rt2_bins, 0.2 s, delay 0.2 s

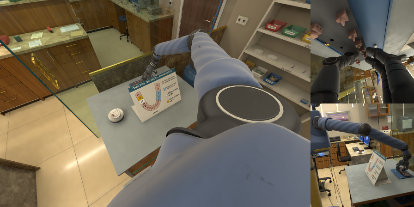R 838 -610 927, 15 63 -77, -81 53 27, 17, tips 0 -20 177, 15 19 178, -15 19 178. Base. Head -45 52. Camera 111 -64 1728, 43 -43 -79, -71 -71 0

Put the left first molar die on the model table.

0 128 128 128 128 128 128 229 128 130 128 128 126 128 128 126 128 128 128 128 128 128
